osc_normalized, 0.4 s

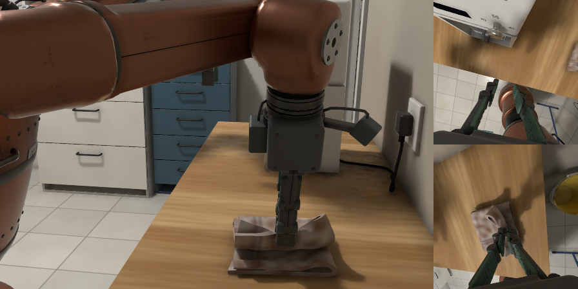R 691 -102 781, -2 27 -96, 7 -96 -27, 7. L 522 294 932, 0 0 -100, 0 -100 0, 40. Camera 687 -682 1064, -15 95 -28, 99 15 0

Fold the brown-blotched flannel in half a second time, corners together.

[-0.004, -0.001, -0.002, 0.013, 0.003, 0.000, 0.34, 0.000, 0.000, 0.000, 0.000, 0.000, 0.000, 0.42]
